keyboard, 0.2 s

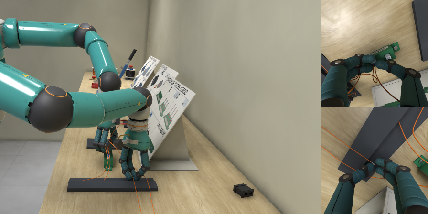R -41 416 884, 1 100 1, -78 0 62, 3, tips 0 -10 146, 12 10 146, -12 9 147. L -147 398 1012, 1 100 1, 32 -1 95, 3, tips 0 11 127, 12 -7 128, -12 -11 128. Base. Camera 435, 2 22 98, 100 -9 0

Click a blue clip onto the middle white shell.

R> x3 thumb 0 4 0 index 0 -4 0 middle 0 -4 0 L> a4 r9 z17 thumb 0 6 1 index 0 -5 1 middle 0 -5 1
